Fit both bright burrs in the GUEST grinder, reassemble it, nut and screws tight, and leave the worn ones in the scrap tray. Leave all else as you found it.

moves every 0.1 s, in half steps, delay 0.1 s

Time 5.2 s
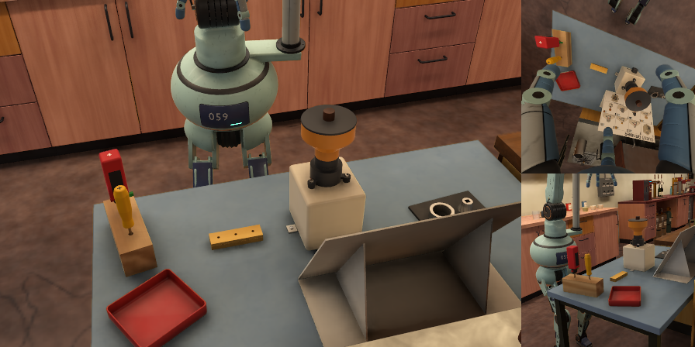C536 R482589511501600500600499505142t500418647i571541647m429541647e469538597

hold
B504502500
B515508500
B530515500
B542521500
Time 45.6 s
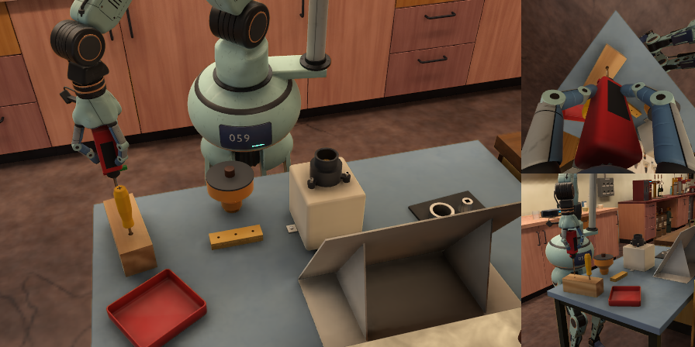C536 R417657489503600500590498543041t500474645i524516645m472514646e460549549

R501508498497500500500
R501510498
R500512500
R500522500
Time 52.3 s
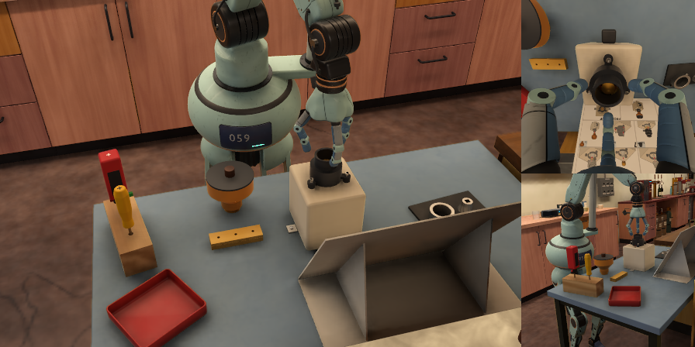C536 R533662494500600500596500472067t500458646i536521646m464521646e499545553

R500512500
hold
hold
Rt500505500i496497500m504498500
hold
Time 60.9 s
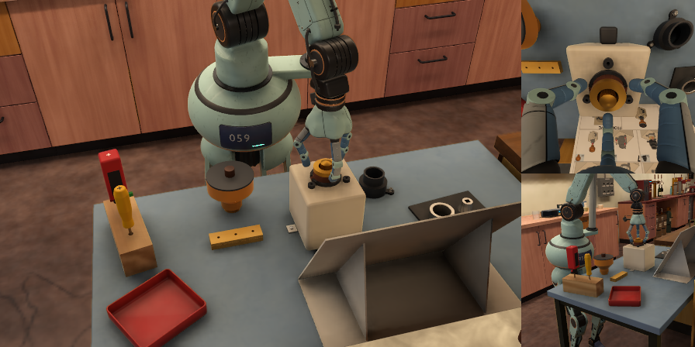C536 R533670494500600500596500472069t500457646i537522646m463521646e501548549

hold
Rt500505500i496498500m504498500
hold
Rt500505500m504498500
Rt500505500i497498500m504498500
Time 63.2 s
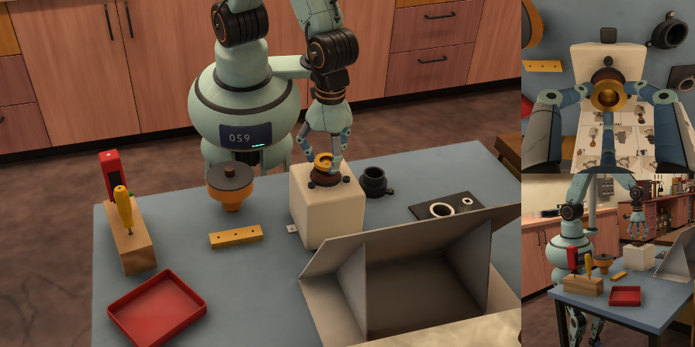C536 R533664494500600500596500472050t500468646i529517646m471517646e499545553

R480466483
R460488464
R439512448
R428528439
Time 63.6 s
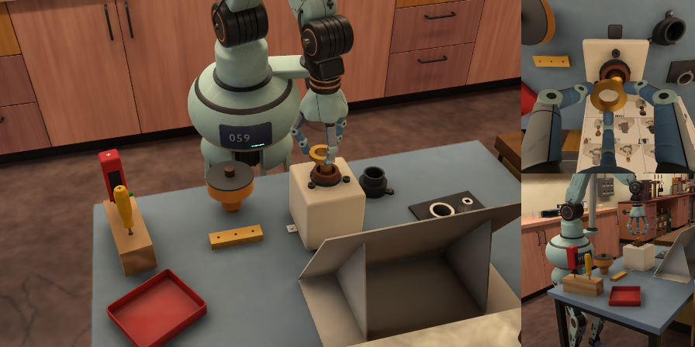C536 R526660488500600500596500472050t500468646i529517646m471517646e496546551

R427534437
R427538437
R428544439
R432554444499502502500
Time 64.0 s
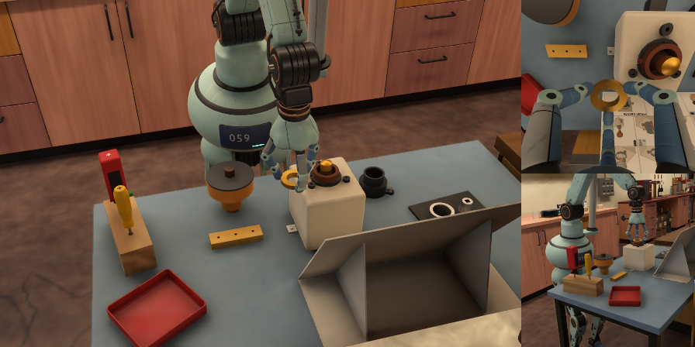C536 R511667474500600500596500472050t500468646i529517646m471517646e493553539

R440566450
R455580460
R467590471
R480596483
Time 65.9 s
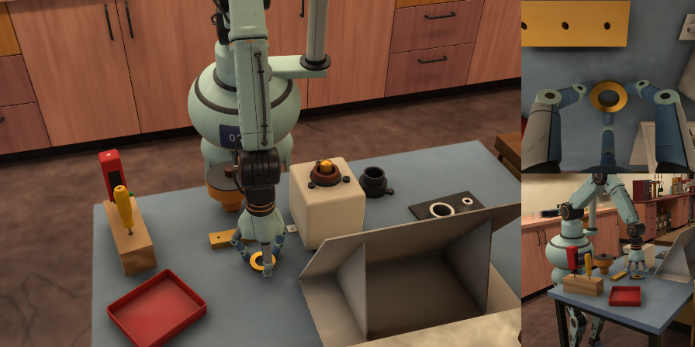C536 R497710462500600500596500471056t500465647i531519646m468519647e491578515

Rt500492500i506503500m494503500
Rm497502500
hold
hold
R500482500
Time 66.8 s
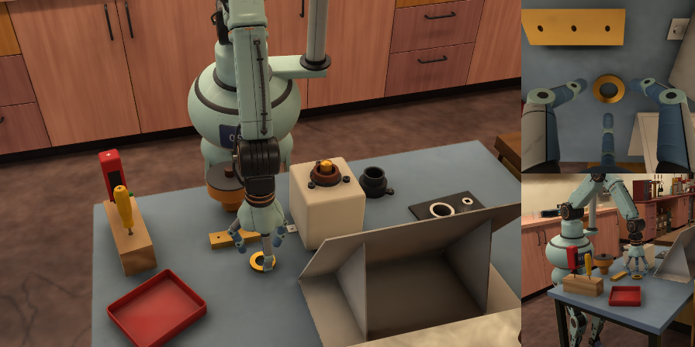C536 R497699462500600500596500471070t500457646i537522646m463522647e490569521

R512398511
R526402521
R540410534
R553426543
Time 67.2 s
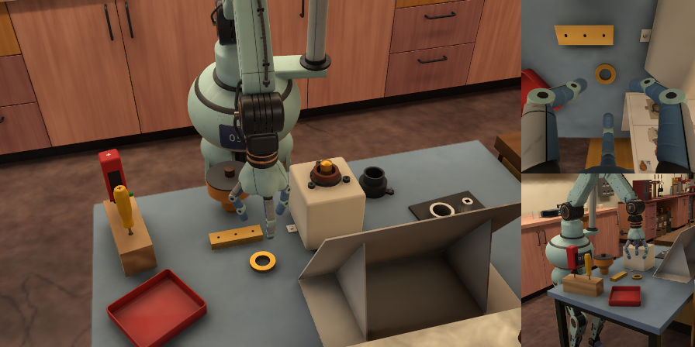C536 R501677466500600499596500471070t500457646i537522646m463522647e491557534

R561436552
R568446556
R573454560
R575462564
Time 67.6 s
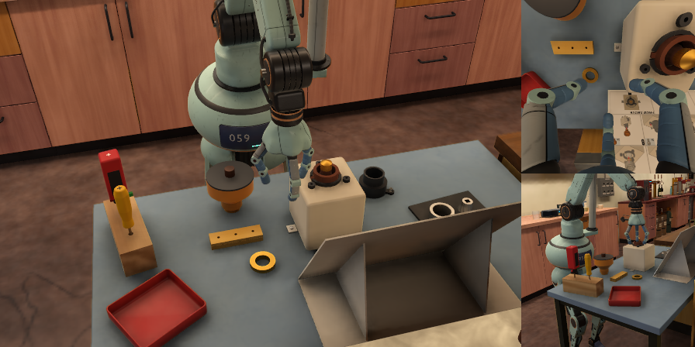C536 R515663477500600499596500471070t500457646i537522646m463522647e495548547

R575470564
R567488558
R557508548
R535528527
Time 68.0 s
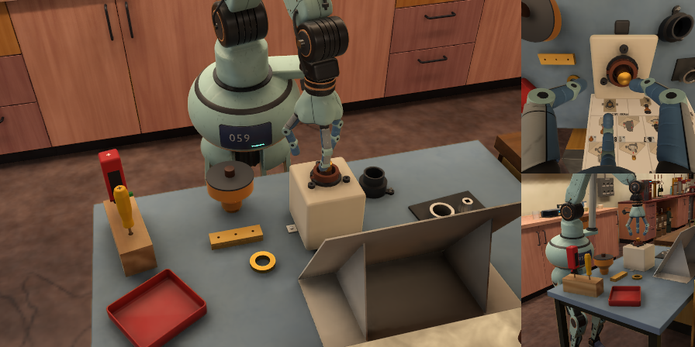C536 R530659491499600499596501471070t500457646i537522646m463522647e498544554

R515536511
R503524502
hold
hold
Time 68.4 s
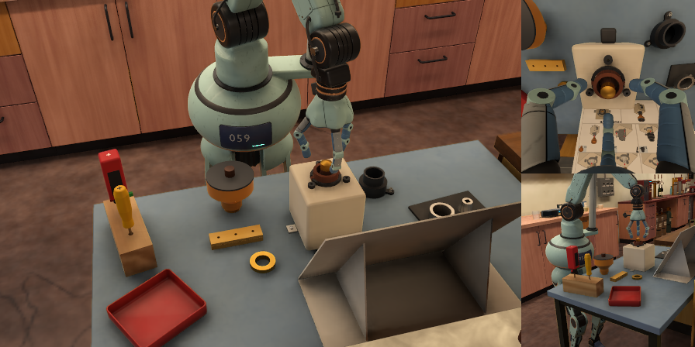C536 R533664494500600500596500471070t500457646i537522646m463522647e499546552

hold
hold
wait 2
R500520500
R500538500
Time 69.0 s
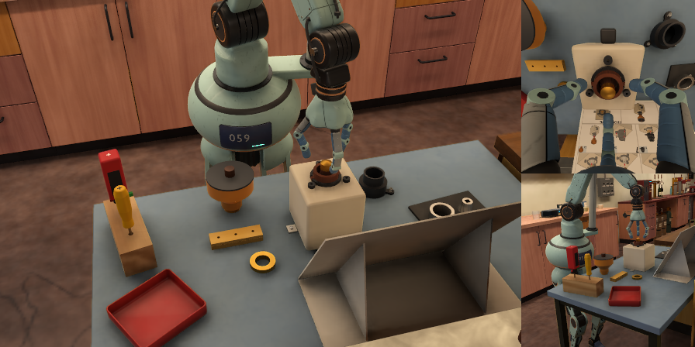C536 R533664494500600500596500471070t500457646i537522646m463522647e500546551

R500542500
R501532498
R500518500
hold
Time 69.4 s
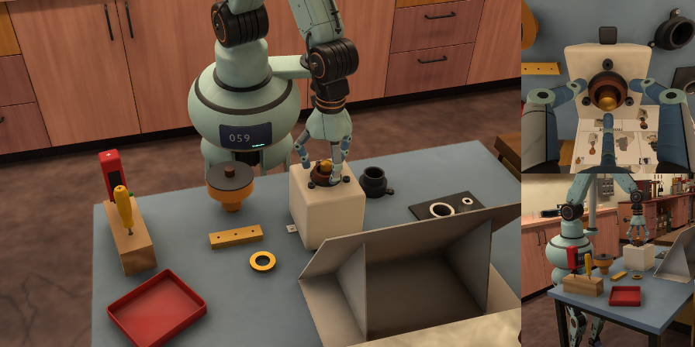C536 R533673494500600500596500471070t500457646i537522646m463522647e502549547

hold
hold
Rt500505500i497497500m504497500
hold
Rt500505500i496497500m504497500
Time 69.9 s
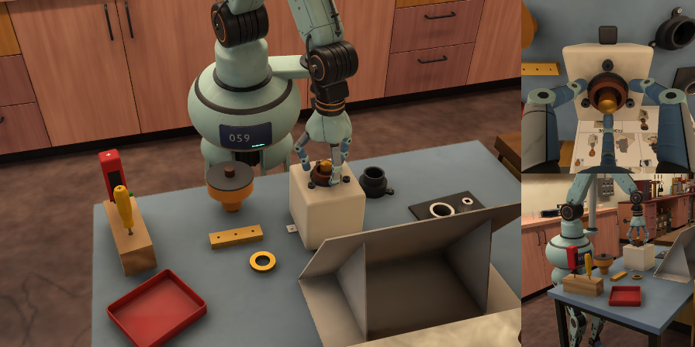C536 R533673494500600500596500471064t500460647i535520646m465520647e502549547

Rt500505500i496498500m504498500
Rt500505500i496498500m504498500
Rt500505500i496498500m504498500
Rt500505500i496498500m504498500
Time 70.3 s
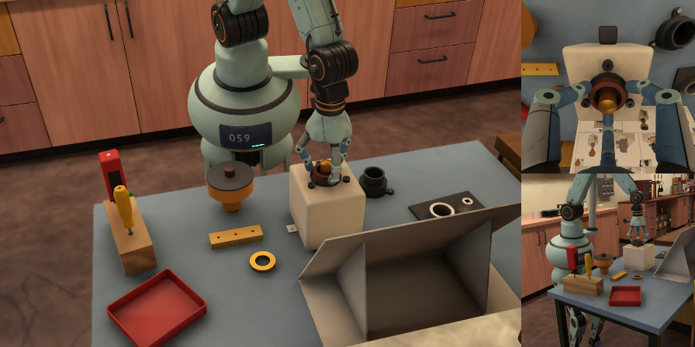C536 R533673494500600500596500471055t500465647i531518646m469518647e502549547

Rt500499500m501500500
Rt500499500i497498501
Rt500504499i497498500m505497499
Rt500511497i490494497m512493496
Rt500516495i484491493m519489493
Rt500516495i482490493m519489493
hold
R500500500
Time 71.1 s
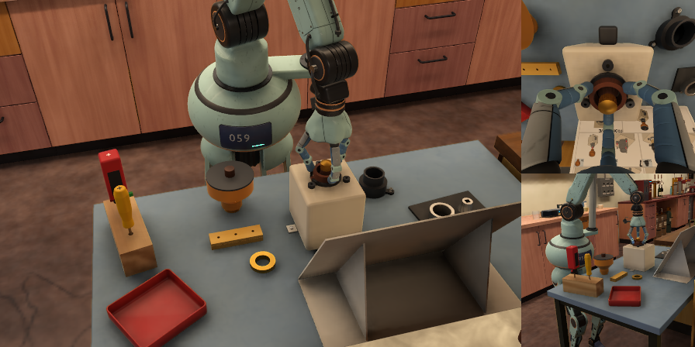C536 R533673494500600500596500471050t500467646i528516646m471518646e502549547

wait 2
R500486500
R500472500
R500462500
R500458500
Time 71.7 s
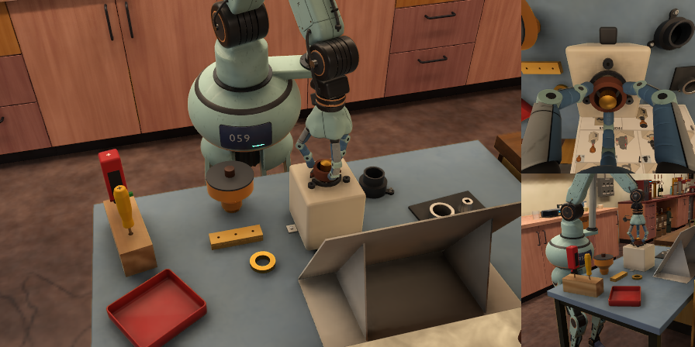C536 R533668494500600500596500471050t500468646i528516646m471518646e500547550

R500460500
R498460499500502500500
R489462492500504500500
R476466482500508500500
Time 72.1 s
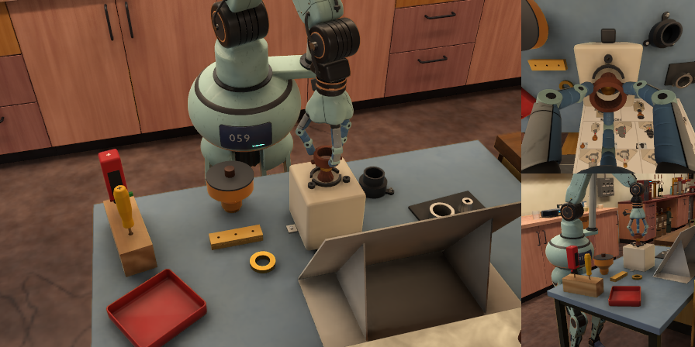C536 R532659493500600500595500470050t500468646i528516646m471518646e498544554

R453486466500512500500
R433506449500514500500
R423522442500516500500
R419532442500518500500
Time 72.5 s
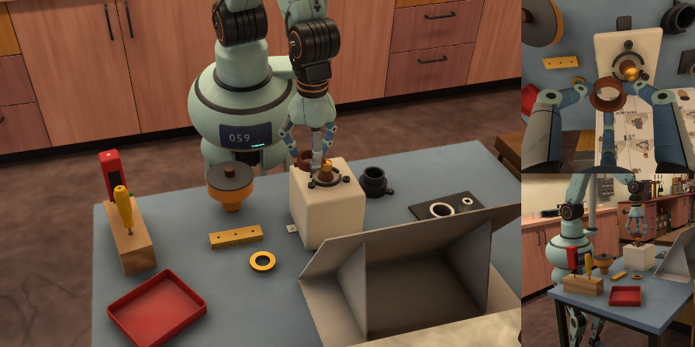C536 R519660483500600500592500460050t500468646i528516646m471518646e495546550

R419534442500520500500
R419534442499520502500
R419532442499518502500
R419532442499518502500
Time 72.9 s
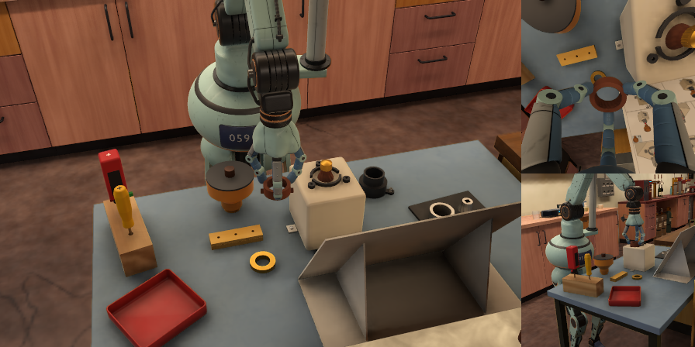C536 R501667470500600500585500447050t500468646i528516646m471518646e490553539

R419534442499518502500
R420534443499518502500
R420532443499518502500
R420532443499518502500
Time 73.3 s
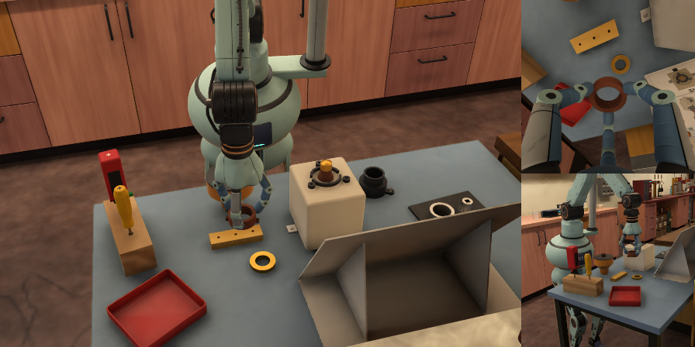C536 R484675457500600501577500436050t500468646i528516646m471518646e484562528

R417534440499518502500
R420534440498518499500
R419534442498518499500
R420536443499518502500
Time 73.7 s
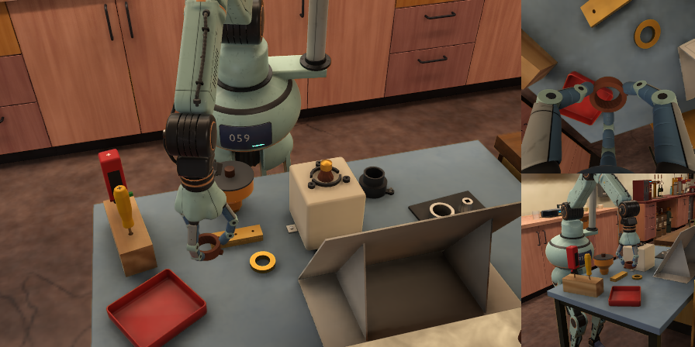C536 R466683443501600501568500426050t500468646i528516646m471518646e475575517

R428542446499518502500
R438548453499516502500
R459548471499512502500
R481540486497508500500
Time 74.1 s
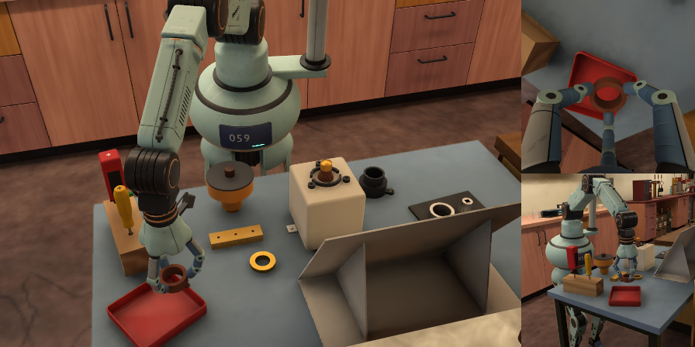C536 R452693433500600501558501419050t500468646i528516646m471518646e468591509

R496522495
hold
hold
R500498500
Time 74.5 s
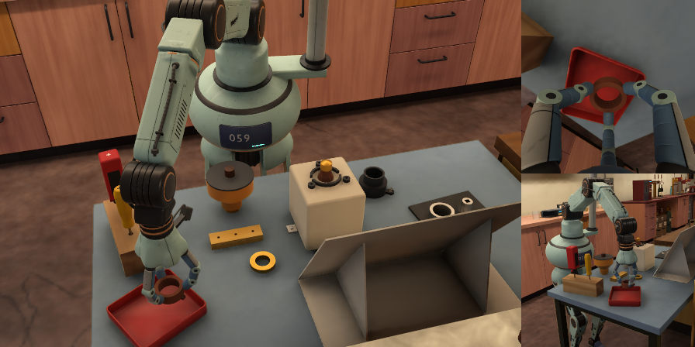C536 R452696433500600500557500418050t500468646i528516646m471518646e467593509

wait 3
Ri483491493
hold
hold
R498504499500514500500
R498510499500526500500
R498516499500526500500
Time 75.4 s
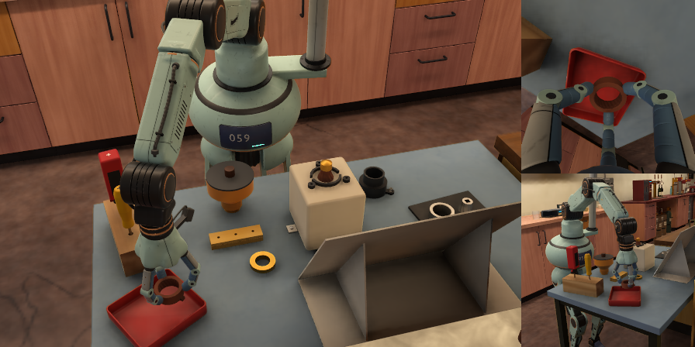C536 R452697433500600500549500413050t500468646i527517646m471518646e467594509

R500520497500520500500
R501532498500510500500
R500540500
R500536500
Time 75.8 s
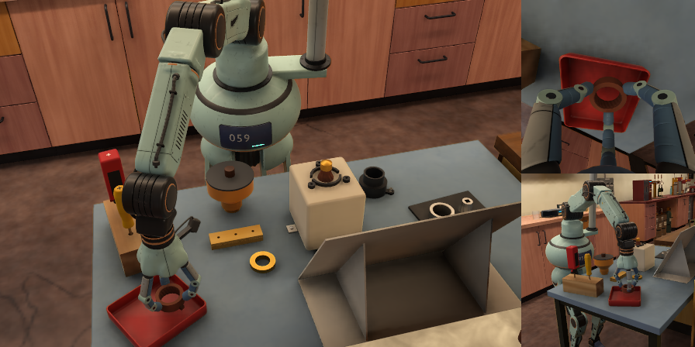C536 R452704432500600500541500409050t500468646i527517646m471518646e467598507

R500524500
hold
R499502502
hold
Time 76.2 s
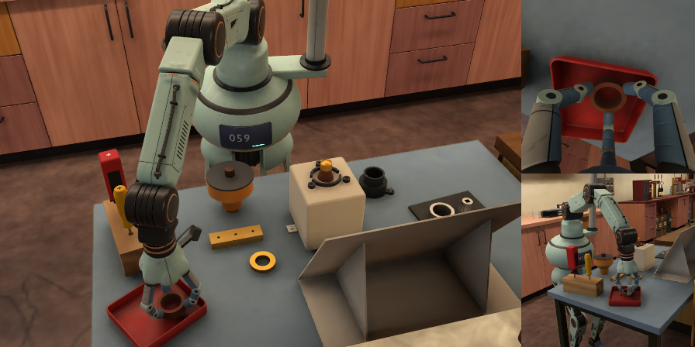C536 R452707432500600500541500409050t500468646i527517646m471518646e467600506

R500500500
Rt500511497i487493496m515491495
Rt500504499i496498499m505497499
Rt500499500i501501500m499501500
Rt500497500i503502500m497502500
Rt500495500i504502500m496502500
Rt500494500i505503500m495502500
Ri504502500m497501500
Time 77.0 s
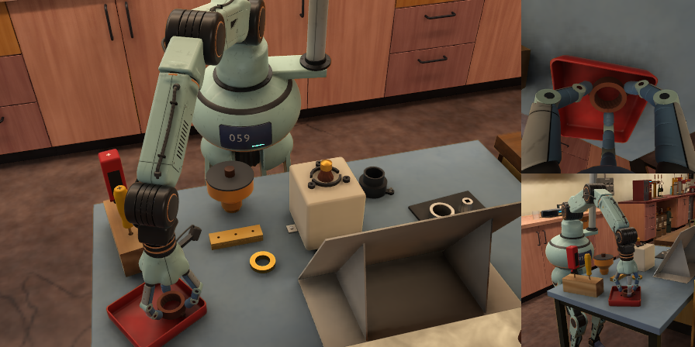C536 R452707432500600500541500409058t500464647i531519646m468520647e467600506

Rt500498500m499500500
Ri501500500
hold
hold
R500482500
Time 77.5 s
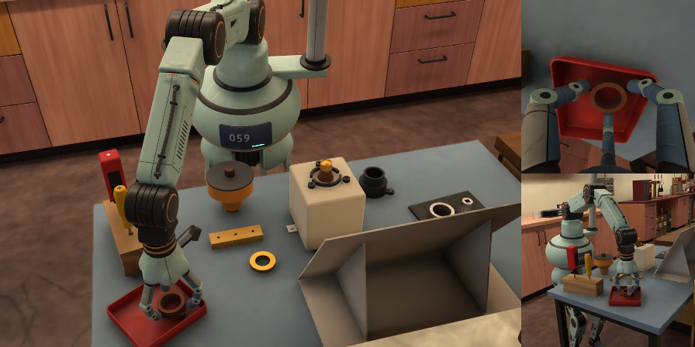C536 R452707432500600500541500409063t500460647i534520647m466520647e467600506

R502462501500502500500
R508446506500512500500
R516440512500522500500
R529446521500530500500
